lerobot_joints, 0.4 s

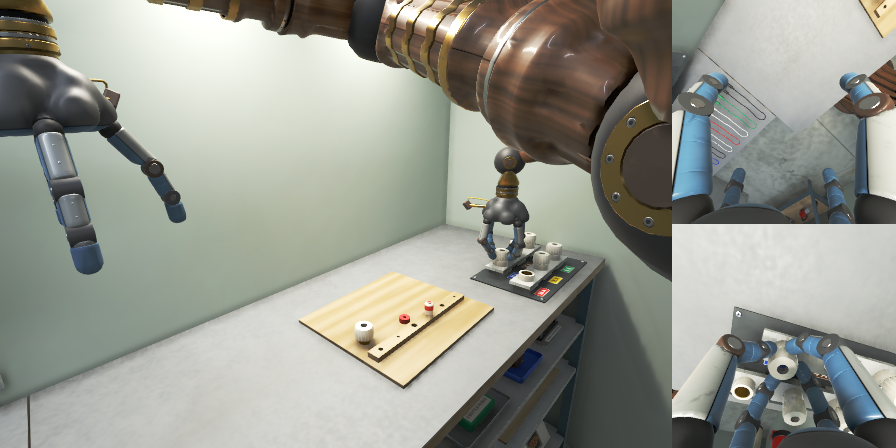R joints 81 100 -115 109 92 -63 143, 543 -556 66, 0 0 -100, -47 -88 0, 33, tips 0 -27 178, 24 -8 177, 8 26 177, -28 11 178. L joints -31 109 78 108 -111 -95 10, 578 453 391, 0 0 -100, 0 -100 0, 195, tips 0 110 179, 110 0 179, 0 -110 179, -110 0 179. Torso joints 318. Base. Camera 95 468 501, 74 -61 -30, -65 -76 -5
{"right_j1.pos": 81.0, "right_j2.pos": 100.2, "right_j3.pos": -115.1, "right_j4.pos": 108.8, "right_j5.pos": 92.0, "right_j6.pos": -62.9, "right_j7.pos": 143.1, "right_grip.pos": 17, "right_thumb_x.pos": 0.0, "right_thumb_y.pos": -27.3, "right_thumb_z.pos": 178.0, "right_index_x.pos": 24.3, "right_index_y.pos": -7.9, "right_index_z.pos": 176.9, "right_middle_x.pos": 8.5, "right_middle_y.pos": 25.8, "right_middle_z.pos": 177.3, "right_ring_x.pos": -28.0, "right_ring_y.pos": 11.2, "right_ring_z.pos": 177.6, "left_j1.pos": -31.0, "left_j2.pos": 108.5, "left_j3.pos": 78.4, "left_j4.pos": 108.1, "left_j5.pos": -111.1, "left_j6.pos": -94.8, "left_j7.pos": 10.1, "left_grip.pos": 100, "left_thumb_x.pos": 0.0, "left_thumb_y.pos": 109.8, "left_thumb_z.pos": 178.8, "left_index_x.pos": 109.8, "left_index_y.pos": 0.0, "left_index_z.pos": 178.8, "left_middle_x.pos": 0.0, "left_middle_y.pos": -109.7, "left_middle_z.pos": 178.8, "left_ring_x.pos": -109.7, "left_ring_y.pos": 0.0, "left_ring_z.pos": 178.9, "t1.pos": 318.4, "forward.pos": 0.0, "left.pos": 0.0, "turn_left.pos": 0.0}

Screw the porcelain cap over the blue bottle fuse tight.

{"right_j1.pos": 81.1, "right_j2.pos": 100.3, "right_j3.pos": -115.1, "right_j4.pos": 109.0, "right_j5.pos": 92.0, "right_j6.pos": -62.9, "right_j7.pos": 144.4, "right_grip.pos": 19, "right_thumb_x.pos": 0.0, "right_thumb_y.pos": -29.4, "right_thumb_z.pos": 178.2, "right_index_x.pos": 25.3, "right_index_y.pos": -8.1, "right_index_z.pos": 176.9, "right_middle_x.pos": 9.0, "right_middle_y.pos": 27.7, "right_middle_z.pos": 177.4, "right_ring_x.pos": -28.9, "right_ring_y.pos": 11.4, "right_ring_z.pos": 177.6, "left_j1.pos": -31.0, "left_j2.pos": 108.5, "left_j3.pos": 78.3, "left_j4.pos": 108.1, "left_j5.pos": -111.1, "left_j6.pos": -94.8, "left_j7.pos": 10.1, "left_grip.pos": 100, "left_thumb_x.pos": 0.0, "left_thumb_y.pos": 109.8, "left_thumb_z.pos": 178.8, "left_index_x.pos": 109.8, "left_index_y.pos": 0.0, "left_index_z.pos": 178.8, "left_middle_x.pos": 0.0, "left_middle_y.pos": -109.7, "left_middle_z.pos": 178.8, "left_ring_x.pos": -109.7, "left_ring_y.pos": 0.0, "left_ring_z.pos": 178.9, "t1.pos": 318.5, "forward.pos": -0.1, "left.pos": 0.1, "turn_left.pos": 0.0}
